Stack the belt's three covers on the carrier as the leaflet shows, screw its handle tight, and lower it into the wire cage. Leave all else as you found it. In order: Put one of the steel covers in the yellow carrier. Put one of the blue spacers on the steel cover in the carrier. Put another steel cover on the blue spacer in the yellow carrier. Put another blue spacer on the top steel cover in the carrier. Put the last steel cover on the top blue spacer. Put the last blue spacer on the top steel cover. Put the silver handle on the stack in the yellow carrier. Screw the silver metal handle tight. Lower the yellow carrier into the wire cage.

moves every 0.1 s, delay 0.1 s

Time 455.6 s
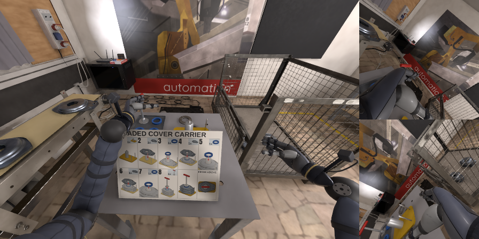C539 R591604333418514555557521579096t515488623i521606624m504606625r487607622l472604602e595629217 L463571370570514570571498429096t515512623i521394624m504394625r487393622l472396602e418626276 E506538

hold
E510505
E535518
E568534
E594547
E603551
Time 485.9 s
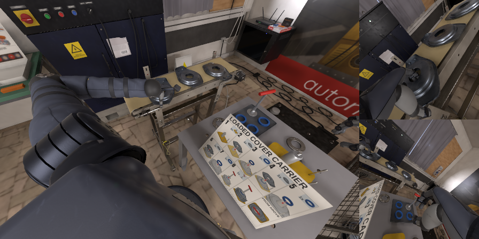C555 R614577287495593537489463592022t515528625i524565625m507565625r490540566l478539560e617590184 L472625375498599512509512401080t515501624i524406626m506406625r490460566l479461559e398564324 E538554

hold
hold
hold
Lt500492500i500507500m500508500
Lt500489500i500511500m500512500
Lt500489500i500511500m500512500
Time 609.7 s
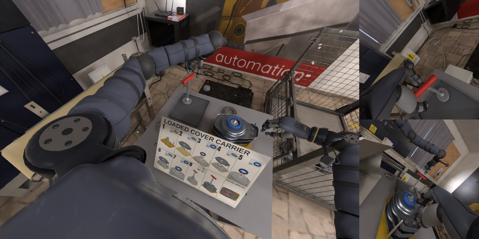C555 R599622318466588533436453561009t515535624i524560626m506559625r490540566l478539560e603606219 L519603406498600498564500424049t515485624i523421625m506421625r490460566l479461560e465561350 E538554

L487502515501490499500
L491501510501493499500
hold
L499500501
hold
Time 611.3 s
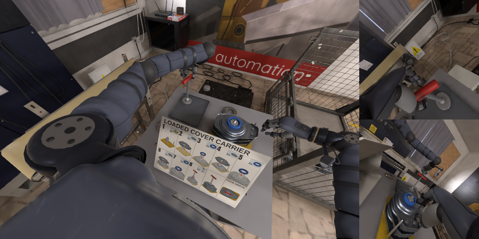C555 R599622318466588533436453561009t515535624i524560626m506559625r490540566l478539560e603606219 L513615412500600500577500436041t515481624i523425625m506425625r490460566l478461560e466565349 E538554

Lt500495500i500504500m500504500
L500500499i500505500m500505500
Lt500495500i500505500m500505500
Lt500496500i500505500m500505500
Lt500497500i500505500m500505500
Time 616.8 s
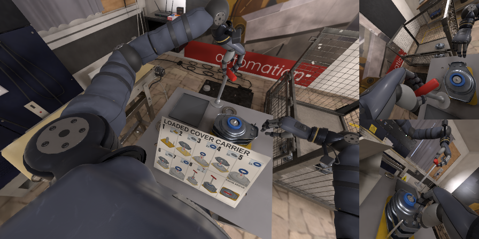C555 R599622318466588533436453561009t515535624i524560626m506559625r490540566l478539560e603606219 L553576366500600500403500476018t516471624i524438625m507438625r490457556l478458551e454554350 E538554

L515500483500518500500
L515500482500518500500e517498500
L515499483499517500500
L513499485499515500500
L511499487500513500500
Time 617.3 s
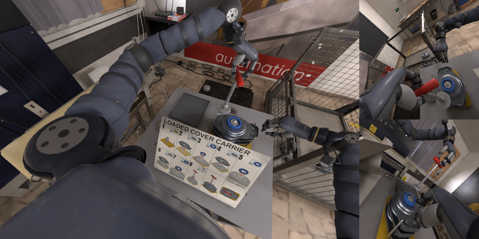C555 R599621318466588533436453561009t515535624i524560626m506559625r490540566l478539560e603606219 L561576357500600500400500509018t516471624i524438625m507438625r490457556l478458551e463554350 E538554

L508499491500510499500
L505499494500507499500
L502500496
hold
hold
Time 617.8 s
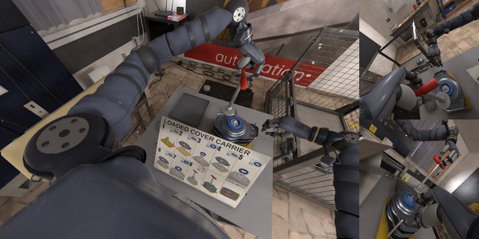C555 R599621318466588533436453561009t515535624i524560626m506559625r490540566l478539560e603606219 L564576354500600500403500523018t516471624i524438625m507438625r490457556l478458551e468555350 E538554

hold
L505499494500500501500
L510500487
L513501482
L515501480
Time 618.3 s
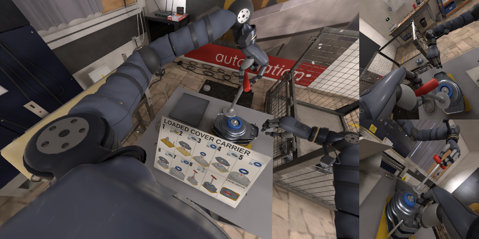C555 R599621318466588533436453561009t515535624i524560626m506559625r490540566l478539560e603606219 L567576350499600500403499523018t516471624i524438625m507438625r490457556l478458551e470555349 E538554

L515501480
L513501482
L508503489
L504505494
L501504498
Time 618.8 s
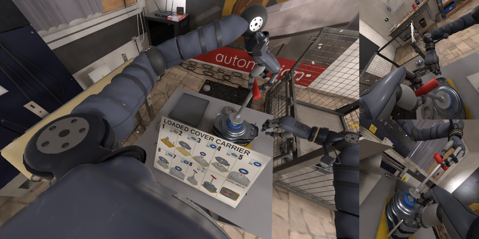C555 R598621318466588533436453561009t515535624i524560626m506559625r490540566l478539560e603606219 L573578342499600500403499523018t516471624i524438625m507438625r490457556l478458551e476556348 E538554

hold
hold
hold
L500500500
L500502500
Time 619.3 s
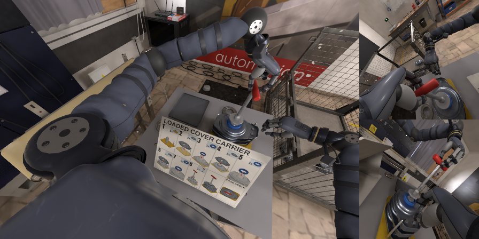C555 R599621318466588533436453561009t515535624i524560626m506559625r490540566l478539560e603606219 L573579342499600500403499523018t516471624i524438625m507438625r490457556l478458551e476556348 E538554

L499504500
L499504500
L500504500
L500504500
L500505499e499501500
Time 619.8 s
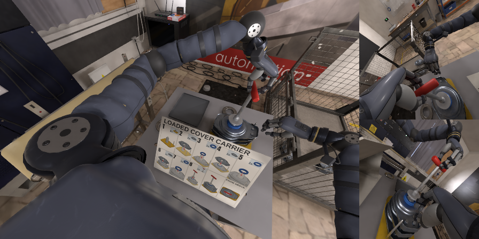C555 R599621318466588533436453561009t515535624i524560626m506559625r490540566l478539560e604606219 L573581342500600500403500522018t516471624i524438625m507438625r490457556l478458551e476557348 E538554

L500499500
hold
hold
hold
hold
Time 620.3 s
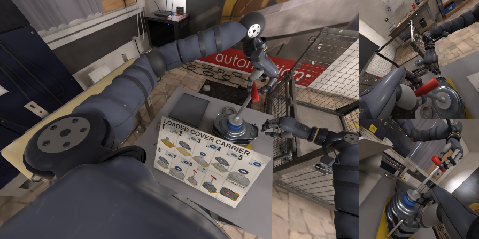C555 R598622318466588533437453561009t515535624i524560626m506559625r490540566l478539560e603606219 L573581342499600500403499523018t516471624i524438625m507438625r490457556l478458551e476557348 E538554

hold
hold
L499500500
L499501500
L500502500
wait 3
L499501499
L499500500
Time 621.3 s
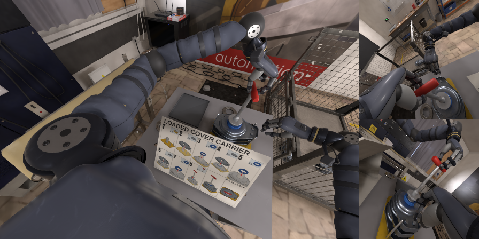C555 R599622318466588533436453561009t515535624i524560626m506559625r490540566l478539560e603606219 L574581342500600500403500522018t516471624i524438625m507438625r490457556l478458551e476558348 E538554

hold
L500499502
L501499501
hold
L502497498
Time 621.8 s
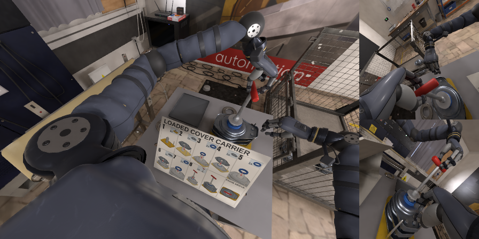C555 R599622318466588533436453561009t515535624i524560626m506559625r490540566l478539560e603606219 L573581342499600500403499522018t516471624i524438625m507438625r490457556l478458551e476557348 E538554

L501498498
L500500499
L499502500
L499502500
L500502500
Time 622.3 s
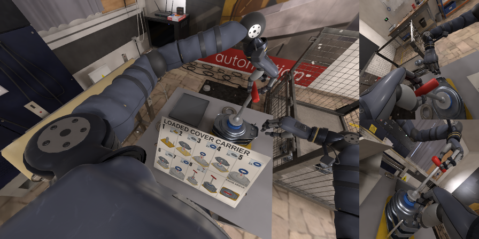C555 R599622318466588533436453561009t515535624i524560626m506559625r490540566l478539560e603606219 L574581342499600500403499523018t516471624i524438625m507438625r490457556l478458551e476558348 E538554

L500502499
L500502499
hold
L499501500
L499502500
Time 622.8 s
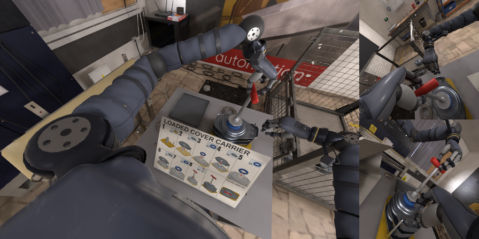C555 R599622318466588533436453561009t515535624i524560626m506559625r490540566l478539560e603606219 L574583342499600500403499523018t516471624i524438625m507438625r490457556l478458551e476558348 E538554

L500503500
L500502499
L500503499
hold
L500503500
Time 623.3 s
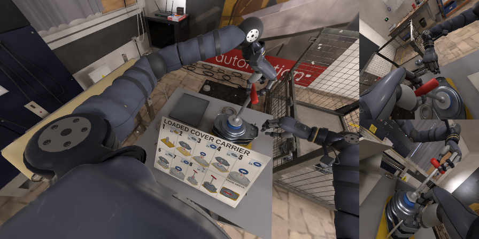C555 R599622318466588533436453561009t515535624i524560626m506559625r490540566l478539560e604606219 L574584342500600500403500522018t516471624i524438625m507438625r490457556l478458551e476559348 E538554

hold
hold
L500503500499500500500
L500499500500500500500
hold
hold
L500500500
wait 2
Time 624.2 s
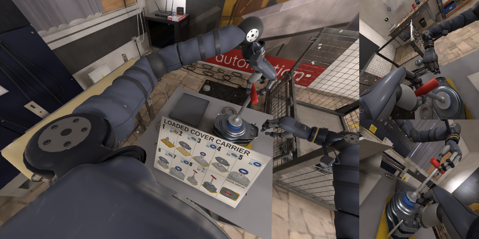C555 R599622318466588533436453561009t515535624i524560626m506559625r490540566l478539560e603606219 L574584342500600500403500523018t516471624i524438625m507438625r490457556l478458551e476559348 E538554

L500501500500506500500
L500502500500515500500
L500503500500526500500
L500504500500535501500
L500505500500539501500
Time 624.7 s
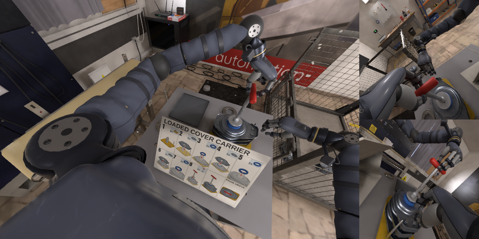C555 R599622318466588533436453561009t515535624i524560626m506559625r490540566l478539560e604606219 L574584342500600500412500548017t518471624i524438625m507439625r490457556l478458551e479560347 E538554

L500505500500539500500t500473490m498513494
L500504500500533500500
L500503501500524500500
L500503501500514501500t499473490m499511495
hold
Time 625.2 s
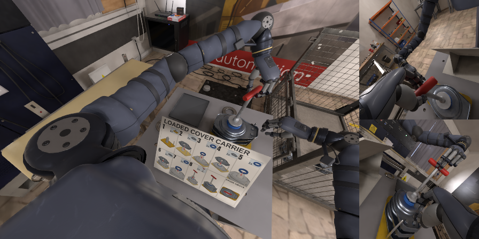C555 R599622318466588533436453561009t515535624i524560626m506559625r490540566l478539560e603606220 L574584342501600500452500588017t518471624i524438625m506440624r490457556l478458551e494558342 E538554

hold
L500500501500500500500
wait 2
Lt498473490
hold
L500499500
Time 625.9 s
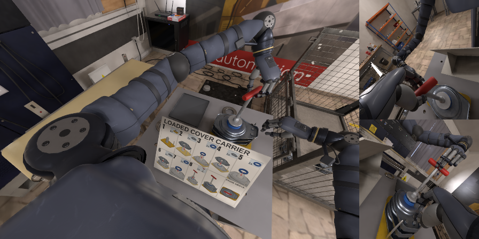C555 R599622318466588533436453561009t515535624i524560626m506559625r490540566l478539560e603606219 L574584342500600500455500589017t518471624i524438625m505440625r490457556l478458551e495557341 E538554

hold
hold
hold
L500500500t498482494i499510497m500507497
Lt499496499i500502499m500502499
Lt500501500i500499500m500499500
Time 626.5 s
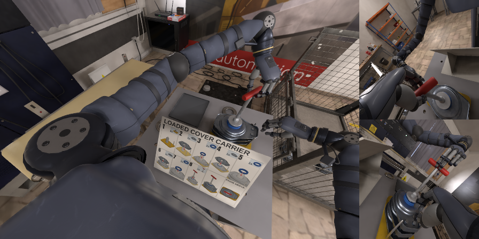C555 R599622318466588533436453561009t515535624i524560626m506559625r490540566l478539560e603606219 L574584342500600500454500589017t517471624i524438625m505439625r490457556l478458551e495557341 E538554

Lt500502500i500498500m500498500
Lt500503500i500497500m500497500
Lt500505500i500495500m500494500r500500501l500500501
L500500500t499505500i500493500m500493500r500502503l500501504
Lt498503500m500494500r500503504l500501503
Li500498500r500503504l501502505
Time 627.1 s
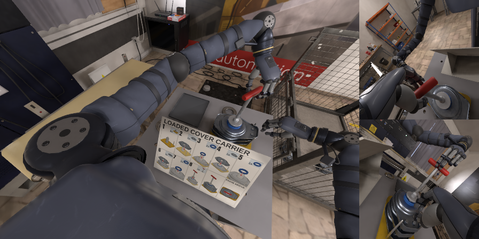C555 R599622318466588533436453561009t515535624i524560626m506559625r490540566l478539560e603606219 L574584342500600500454500589031t517477624i524431625m506432625r490458557l478459552e495557341 E538554

Lm501499500r500501505l500500503
Lt499502500i500497500m501497500r500500504l500500503
L500502502499500499500r500499503
L500504503498500499500t499505500i500495500m500495500r500500502
L500502503496500498500r500500502l501500501
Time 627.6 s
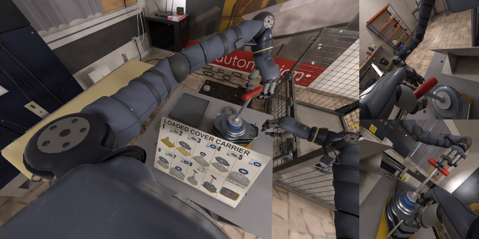C555 R599622318466588533436453561009t515535624i524560626m506559625r490540566l478539560e603606219 L574585342501600499455501589039t515480624i524426626m507426625r490460564l478460558e495557341 E538554

L500499501494500497500t500505500i500496500m500495500
L500498502493499496500i500497500
L500498503492499496500t500505500i500495500m500495500l500501501
L501497503491499496500
L502497503491499496500t500505500i499496500m500496500
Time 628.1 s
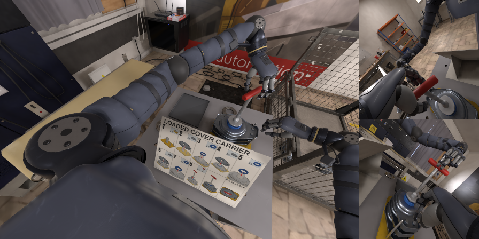C555 R599622318466588533436453561009t515535624i524560626m506559625r490540566l478539560e603606219 L574584343506599488454513588051t515486624i524420626m507420625r490460566l479460559e495559341 E538554

L502497503492499495500t500504500i499496500m500496500
L503497503493499496500t500505500i500495500m500495500
L504497503493499496500t500504500i500496500m500496500
L505497502494498497500t500505500i500496500m500496500
L506498502496498498500t500504500i500496500m500496500
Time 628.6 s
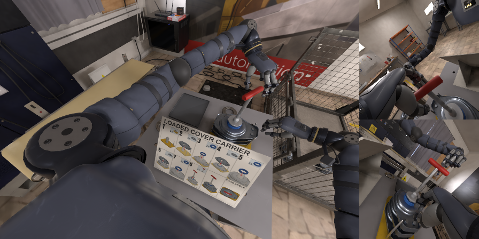C555 R599622318466588533436453561009t515535624i524560626m506559625r490540566l478539560e603606219 L577582344515595473454531583066t515493624i524413626m507413625r490460566l478461559e497561340 E538554

L509498501498498499500t500505500i500495500m500495500
L516498498499496499500t500504500i500496500m500496500
L523499493500494500500t500505500i500495500m500495500
L526499485501493500500t500504500
L526499477501492500500t500505500i500495500m500495500
